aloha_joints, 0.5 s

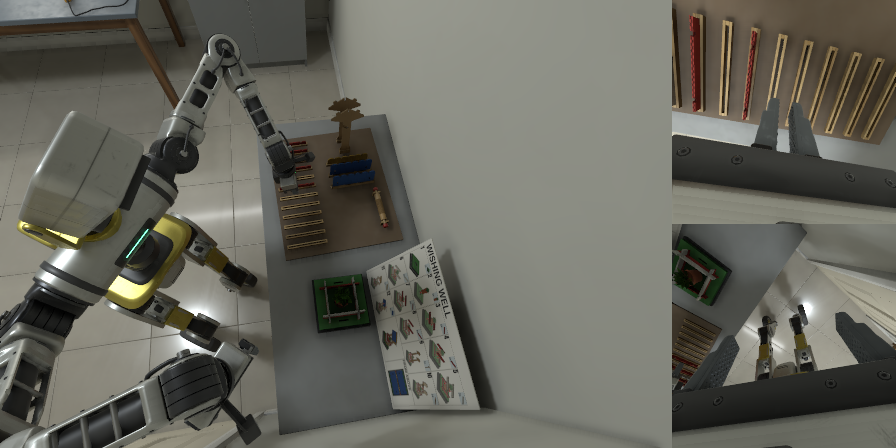R joints 132 28 -106 80 -55 101 -125, 450 -143 449, 0 0 -100, -10 -100 0, 110. L joints 39 106 -73 133 66 -55 74, 256 415 105, 13 9 -99, 58 -82 0, 13. Torso joints 460. Base. Camera 584 -62 1123, -13 38 -92, 91 42 4
[0.685, 1.847, -1.267, 2.322, 1.154, -0.961, 1.292, 0.12, 2.297, 0.493, -1.852, 1.393, -0.968, 1.770, -2.177, 1.00, 0.460, 0.000, 0.000, 0.000]

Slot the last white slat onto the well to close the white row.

[0.573, 2.111, -1.534, 2.165, 1.300, -0.498, 0.904, 0.12, 2.298, 0.492, -1.852, 1.392, -0.968, 1.770, -2.177, 1.00, 0.460, 0.000, 0.000, 0.000]
